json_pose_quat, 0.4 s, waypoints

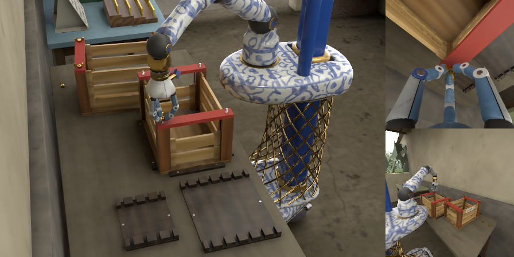R 538 345 1012, 0 0 -100, -19 98 0, 11, tips 0 -12 146, 13 8 146, -11 6 146. Base. Camera 805 1665 1953, -22 -77 -59, -96 27 0
{"arm": {"position": [0.538, 0.345, 1.012], "rotation": [0.001, -0.096, 0.995, 0.000], "gripper": 0.011, "thumb": [0.000, -0.012, 0.146], "index": [0.013, 0.008, 0.146], "middle": [-0.011, 0.006, 0.146]}, "base": [0.000, 0.000, 0.000]}

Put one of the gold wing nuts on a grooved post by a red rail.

{"arm": {"position": [0.540, 0.347, 1.007], "gripper": 0.000, "thumb": [0.001, -0.005, 0.143], "index": [0.002, 0.002, 0.139], "middle": [-0.002, 0.002, 0.142]}}
